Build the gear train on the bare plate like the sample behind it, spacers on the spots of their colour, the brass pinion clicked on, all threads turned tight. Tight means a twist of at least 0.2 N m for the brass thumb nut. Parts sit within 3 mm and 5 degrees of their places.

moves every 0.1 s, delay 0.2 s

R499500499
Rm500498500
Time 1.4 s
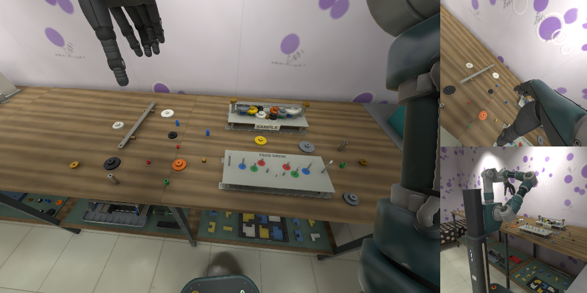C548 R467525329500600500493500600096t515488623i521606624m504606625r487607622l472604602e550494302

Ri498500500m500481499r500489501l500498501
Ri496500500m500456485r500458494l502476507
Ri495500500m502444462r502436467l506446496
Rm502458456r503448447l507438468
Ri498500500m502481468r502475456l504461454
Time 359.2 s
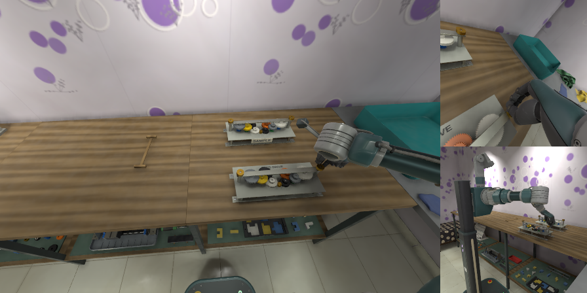C548 R592617339501600501585499552000t526550618i523557624m507561626r490542558l478542552e624549265

R498503494498500501500t484468505i500505500m500505500r500500502l500499504
Rt485474502r500500502
Rt497495500r500500502
Rt503506500r500500502
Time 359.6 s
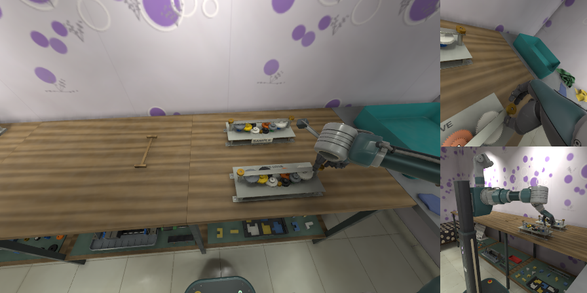C548 R592617339500600500586500551036t513519625i524570625m506571625r490540564l478539559e625549265

Rt505509500
hold
Rt502503500
hold
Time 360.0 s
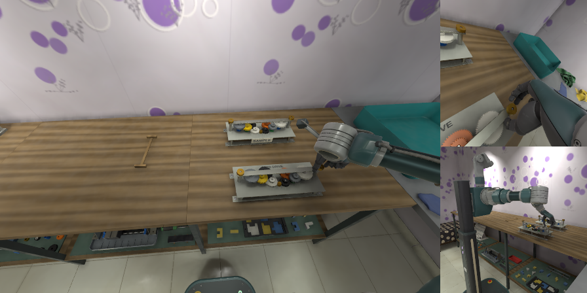C548 R592617339500600500586500552034t514521624i524570625m506571625r490540566l478539559e625549265

R499498499
R499492499
R499485498
R497475494
R494468488t500497500i500503500m500503500
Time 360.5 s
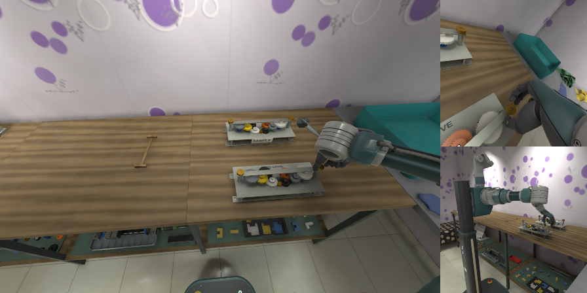C548 R592615339500600500586500552032t515523624i524570625m506571625r490540566l478539559e625549265

R491466482t500491500i500509500m500509500
R489470479t500487500i500514500m500513500
R490477482i500511500
R493484488
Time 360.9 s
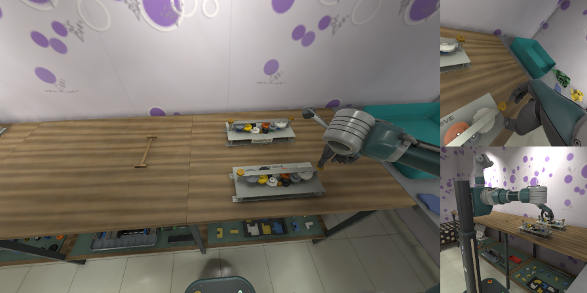C548 R590603334500600500586500552043t515518625i524576625m506576625r490540566l478539559e626549262

R496492494
hold
hold
hold
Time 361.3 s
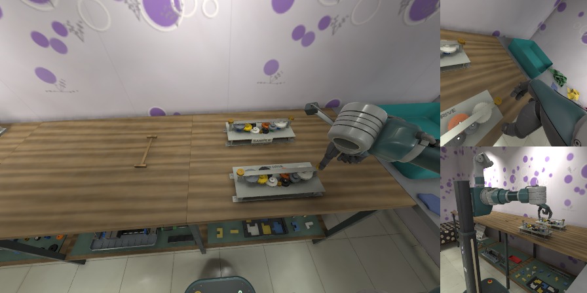C548 R588598330500600500586500552059t515510625i524584625m506584625r490540566l478539559e626548260

hold
hold
hold
hold
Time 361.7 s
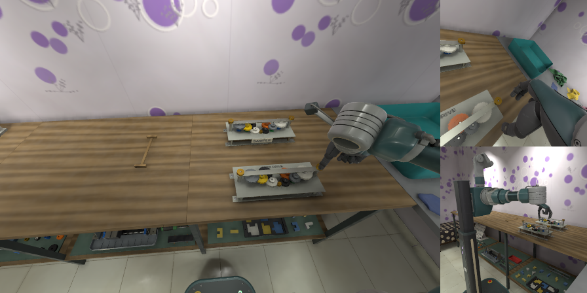C548 R588598330500600500586500552059t515510625i524584625m506584625r490540566l478539559e626548260

hold
hold
hold
hold
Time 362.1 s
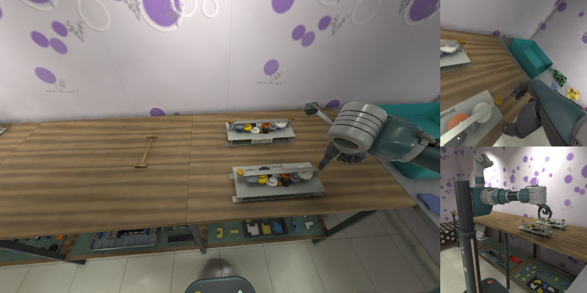C548 R588598330500600500586500552059t515510625i524584625m506584625r490540566l478539559e626548260

done
